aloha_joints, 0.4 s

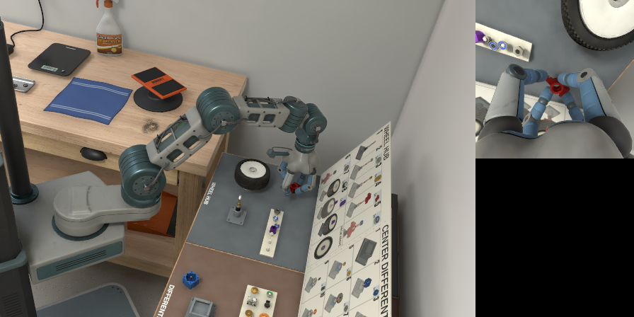R joints 17 -5 39 69 0 71 -33, 686 -149 56, 0 0 -100, 93 36 0, 45, tips 0 -31 156, 21 0 157, 0 33 157, -16 0 156. Torso joints 536. Base. Camera -200 -1043 1143, 46 63 -63, 86 -50 12
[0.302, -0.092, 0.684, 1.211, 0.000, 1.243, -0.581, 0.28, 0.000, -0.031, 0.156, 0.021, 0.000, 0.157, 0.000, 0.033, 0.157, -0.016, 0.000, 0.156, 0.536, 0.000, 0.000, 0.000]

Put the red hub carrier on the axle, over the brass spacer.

[0.326, -0.099, 0.414, 1.405, 0.000, 1.321, -0.597, 0.19, 0.000, -0.014, 0.149, -0.007, 0.000, 0.141, -0.001, 0.005, 0.144, 0.008, 0.000, 0.141, 0.536, 0.000, 0.000, 0.000]
